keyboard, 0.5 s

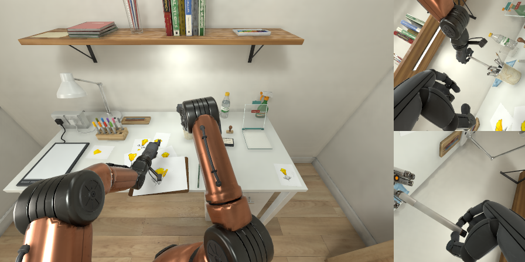R -63 531 782, 39 34 86, -90 -6 43, 2, tips 14 27 90, 16 44 92, 5 38 53, -9 36 47. L -194 583 500, 0 71 70, -29 67 -68, 15, tips 14 -20 90, 14 -59 92, 5 -36 62, -8 -34 56. Camera 770, 0 68 73, 100 0 0

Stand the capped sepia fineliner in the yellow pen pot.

R> f7 w1 x2
